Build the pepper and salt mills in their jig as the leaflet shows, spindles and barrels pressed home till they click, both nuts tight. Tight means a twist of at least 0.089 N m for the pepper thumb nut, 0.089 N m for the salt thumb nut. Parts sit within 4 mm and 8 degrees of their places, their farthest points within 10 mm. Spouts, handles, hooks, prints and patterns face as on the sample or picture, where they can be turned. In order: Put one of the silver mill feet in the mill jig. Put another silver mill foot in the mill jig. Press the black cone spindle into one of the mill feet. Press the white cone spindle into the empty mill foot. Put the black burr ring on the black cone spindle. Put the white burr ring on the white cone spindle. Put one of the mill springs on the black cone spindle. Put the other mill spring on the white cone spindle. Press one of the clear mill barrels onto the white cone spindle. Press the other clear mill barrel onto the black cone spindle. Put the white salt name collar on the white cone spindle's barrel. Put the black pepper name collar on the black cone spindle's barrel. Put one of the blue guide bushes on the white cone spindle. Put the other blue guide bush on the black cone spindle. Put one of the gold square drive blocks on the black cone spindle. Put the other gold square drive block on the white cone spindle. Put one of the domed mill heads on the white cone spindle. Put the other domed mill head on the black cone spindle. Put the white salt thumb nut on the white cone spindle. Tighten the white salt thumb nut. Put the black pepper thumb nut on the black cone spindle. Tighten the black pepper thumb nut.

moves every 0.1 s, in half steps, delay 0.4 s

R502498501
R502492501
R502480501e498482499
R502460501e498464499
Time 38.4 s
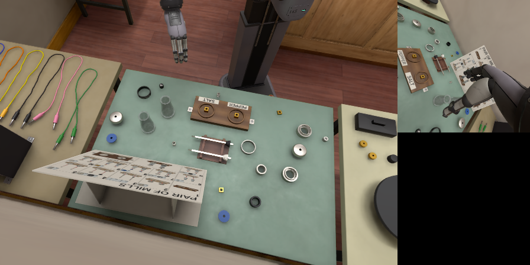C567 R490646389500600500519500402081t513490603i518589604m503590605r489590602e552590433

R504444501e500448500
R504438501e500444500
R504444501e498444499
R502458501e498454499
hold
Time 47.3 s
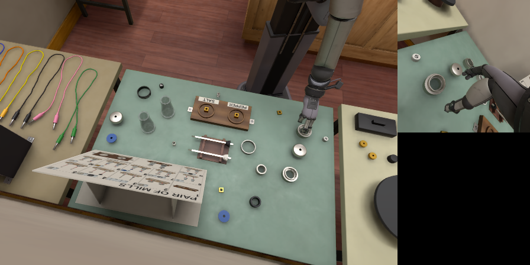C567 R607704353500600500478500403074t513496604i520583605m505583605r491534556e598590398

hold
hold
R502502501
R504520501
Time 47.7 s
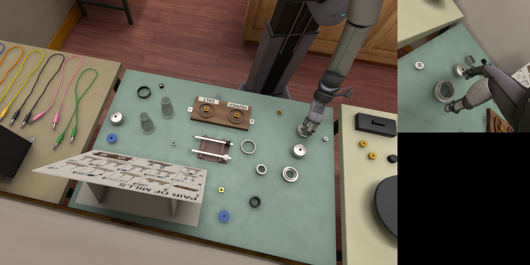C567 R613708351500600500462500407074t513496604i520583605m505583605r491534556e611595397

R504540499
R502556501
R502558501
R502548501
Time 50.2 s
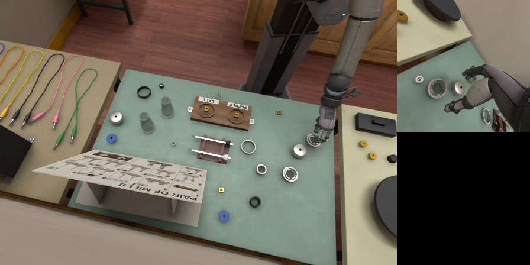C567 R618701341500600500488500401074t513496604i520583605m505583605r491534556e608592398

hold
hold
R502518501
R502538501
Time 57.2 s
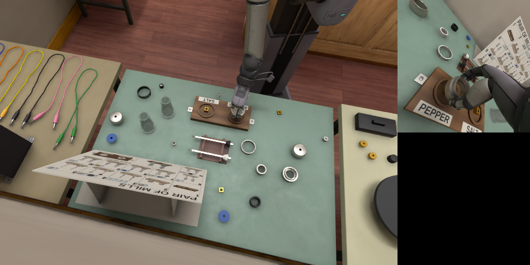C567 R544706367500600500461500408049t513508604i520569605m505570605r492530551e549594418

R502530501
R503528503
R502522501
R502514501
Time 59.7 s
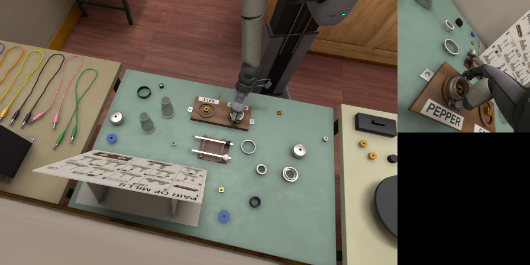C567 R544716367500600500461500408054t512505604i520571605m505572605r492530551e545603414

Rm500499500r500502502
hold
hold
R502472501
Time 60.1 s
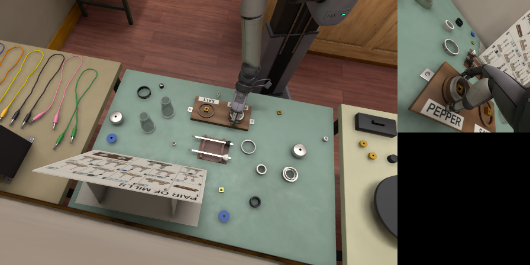C567 R544716367500600500461500408074t512496604i520582605m505584605r492532554e545603414

R505448497
R519428491500494500500
R537426480500488500500
R565438457500478500500
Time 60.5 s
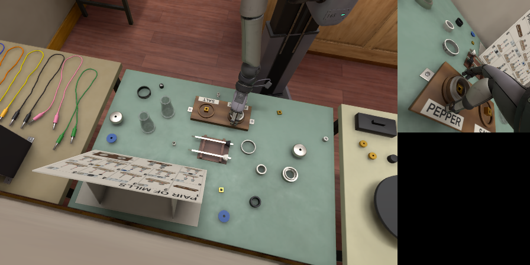C567 R544716367500600500461500408075t512496604i520583605m505583605r492534555e545603414

R585454434500472500500
R598474413500464500500
R600490399500458500500
R596502389500454500500
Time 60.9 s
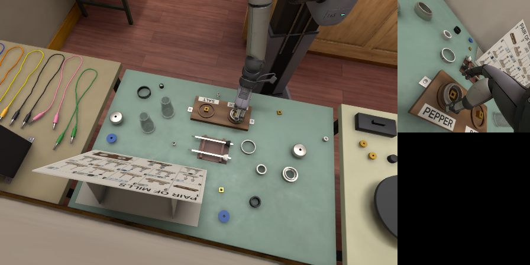C567 R548706365500600500465500406075t512496604i520583605m505583605r492534556e550595416

R592510384500452500500
R585516379500452500500
R581520378500454500500
R577522377498456499500
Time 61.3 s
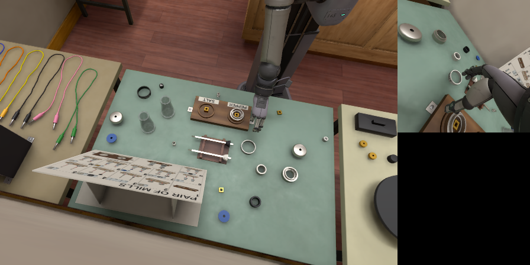C567 R562702351500600500484500401075t512496604i520583605m505583605r492534556e559592410

R575522377498460499500
R572522380498466499500
R566520386498474499500
R556518406
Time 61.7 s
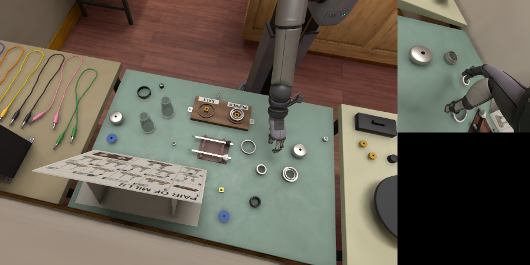C567 R576704332499600501510501401075t512496604i520583605m505583605r492534556e565599399

R542512429
R527506458
hold
hold
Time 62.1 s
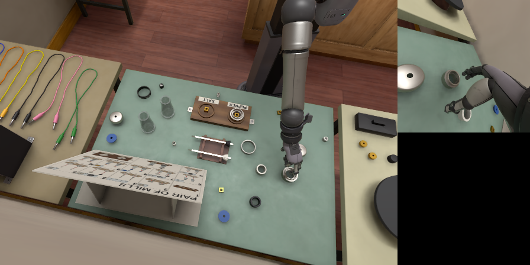C567 R587708312500600500528501404075t512496604i520583605m505583605r492534556e571613390

hold
hold
hold
hold
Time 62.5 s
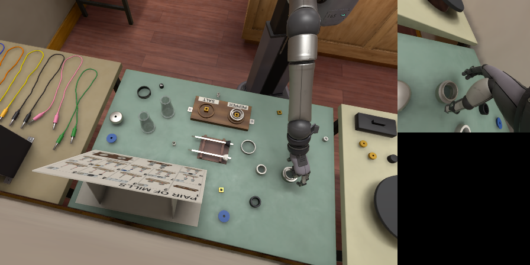C567 R591710305500600500530500405075t512496604i520583605m505583605r492534556e576621386

hold
R499498504
hold
hold
R501496502
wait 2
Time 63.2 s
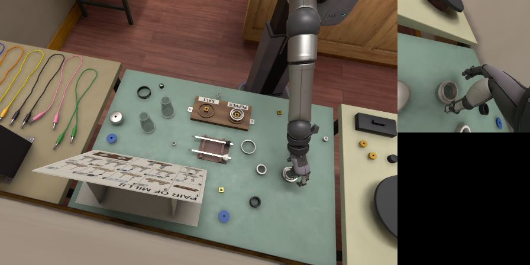C567 R591710305500600500530500405075t512496604i520583605m505583605r492534556e576621386

R501518502
R502538501
R502552501
R502550501
R501542502
R501530502
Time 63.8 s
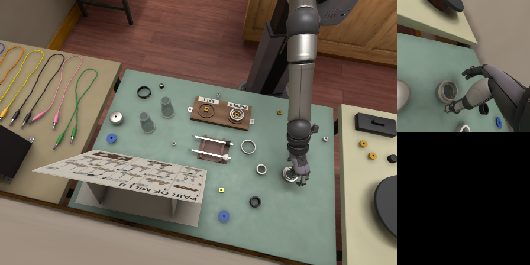C567 R591710305500600500530500405075t512496604i520583605m505583605r492534556e576621386

R501518502
hold
hold
hold
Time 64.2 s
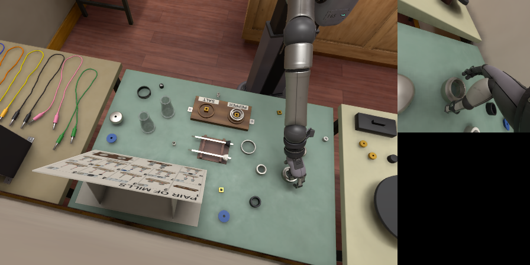C567 R591718305500600500530500405075t512496604i520583605m505583605r492534556e576628384

hold
Rt500506500i500494500m500495500
hold
Rt500506500i500494500m500495500
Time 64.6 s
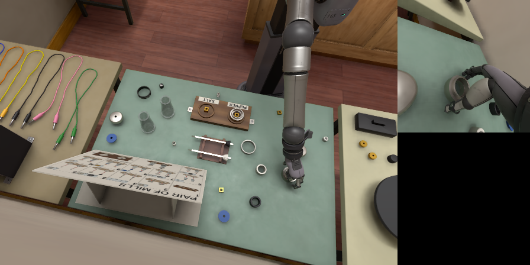C567 R591721305500600500530500405075t512496604i520583605m505583605r492534556e576630384

Rt500506500i500494500m500495500
Rt500506500i500494500m500495500
Rt500506500i500494500m500495500
Rt500505500i500494500m500495500
Rt501500500i500499500m500495500
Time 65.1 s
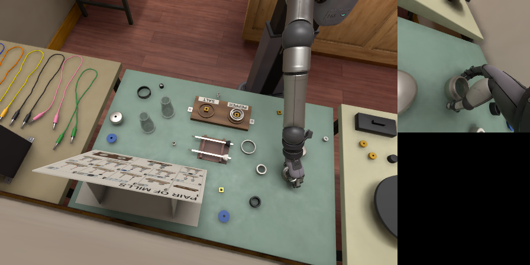C567 R591721305500600500530500405063t512502604i520576605m505578605r492534556e576630384

Rm500495500
Rt500502500i499499500m501500500
Rt500511500i499495500m500498500r500500499
Rt500519499i499491500m500494499r500500497
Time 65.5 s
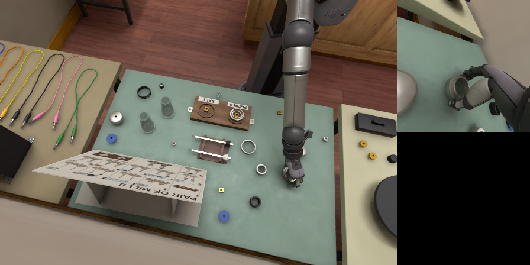C567 R591721305500600500530500405053t512506604i521571605m505572605r492534556e576630384

Rt501523497i499489499m500491498
Rt501521497m500490498
Rt501521497i499488499m500489498r500500498
Rr500500498
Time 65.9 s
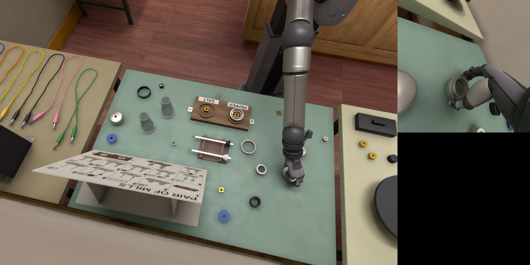C567 R591721305500600500530500405051t513507604i520571605m505571605r492534555e576630384

Rr500500498
hold
Rr500500498
hold
Rr500498500
hold
Rr500498501
hold
Rr500499500
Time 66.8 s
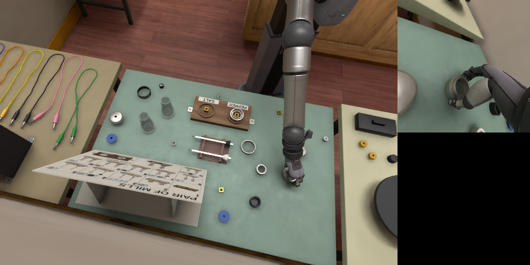C567 R591721305500600500530500405049t512508605i520570605m505570605r492533550e576630384

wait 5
R501476502
R499454504
R484436512
R464432522
R438436540500504500500
R417442552500508500500
R407452559500514500500
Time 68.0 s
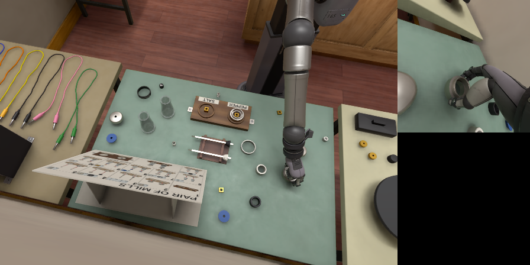C567 R591718305500600500530500405049t512508605i520570605m505570605r492531550e576628384

R406460561500520500500
R421472553502520501500
R442482541502518501500
R467490526502512501500
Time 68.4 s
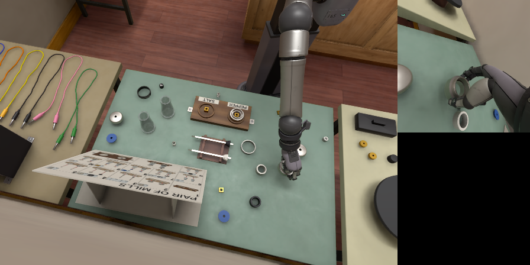C567 R583709310500600499528500404049t512508605i520570605m505570605r492531550e569617389

hold
R496496505
hold
hold
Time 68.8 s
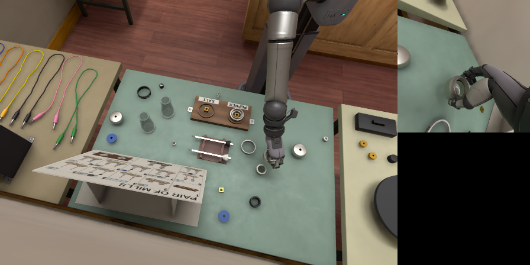C567 R569704318500600500518500402049t512508605i520570605m505570605r492531550e562609396

B499499500
B491496500
B477491500
B465485500
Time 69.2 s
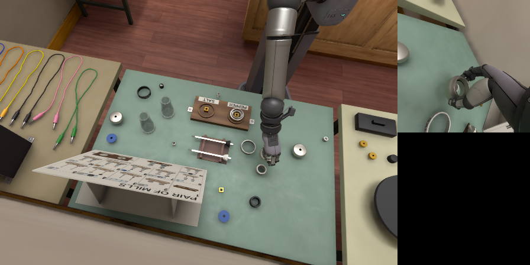C567 R567703320500600500515500401049t512508605i520570605m505570605r492531550e561608396

B462483500
B468486500
R503500497500500500500 B483493500
hold
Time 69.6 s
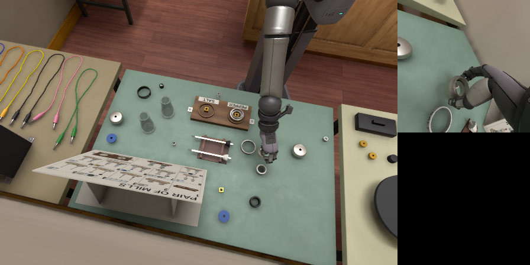C567 R565704324500600501515501401049t512508605i520570605m505570605r492531550e559608400

hold
hold
hold
hold
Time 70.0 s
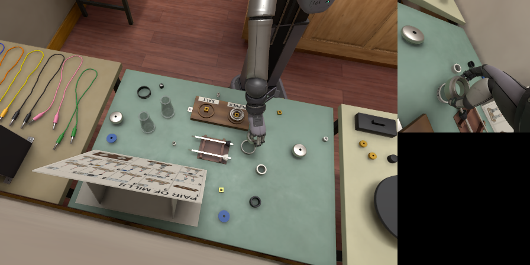C567 R557702337500600500515499401049t512508605i520570605m505570605r492531550e552608412

hold
hold
R484496512500506500500
R462492528500514500500
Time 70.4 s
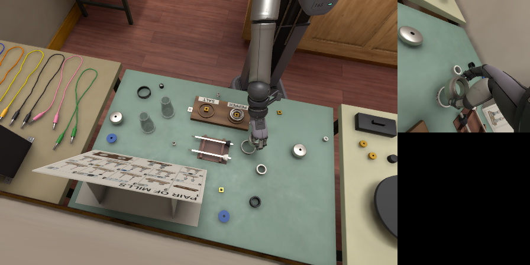C567 R558703335500600500515500401049t512508605i520570605m505570605r492531550e552608412

R435490549500524500500
R418490563500532500500
R406494574500538500500
R400500580500542500500
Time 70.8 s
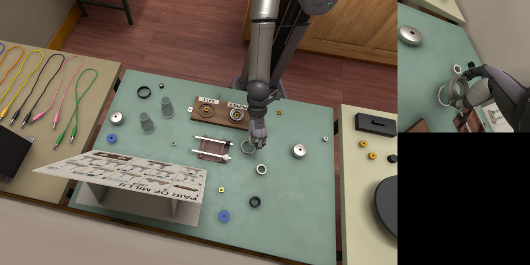C567 R557703335500600500514500401049t512508605i520570605m505570605r492531550e552608412

R399504584500542500500
R400508587500542500500
R404512590500540500500
R408514591502536501500
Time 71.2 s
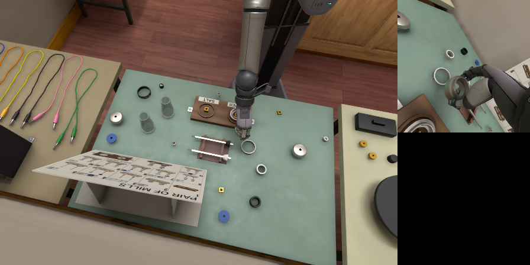C567 R544702345500600500497500400049t512508605i520570605m505570605r492531550e548604417

R413514588502530501500
R421512581501522502500
R438510567499514502500
R457508552
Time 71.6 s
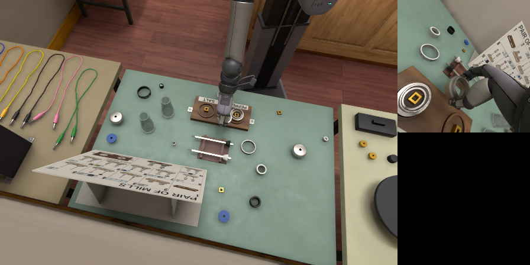C567 R527704359501600500474500403049t512508605i520570605m505570605r492531550e542601425

R476504530
hold
R498498506
R501498502
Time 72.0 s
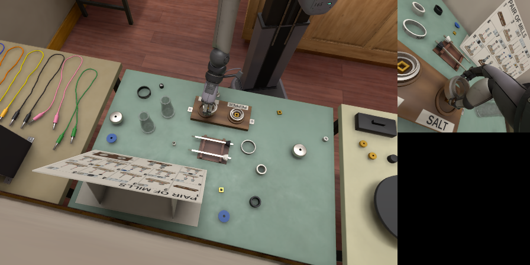C567 R515706371500600500462500407049t512508605i520570605m505570605r492531550e535601433

hold
hold
hold
hold
R502496499
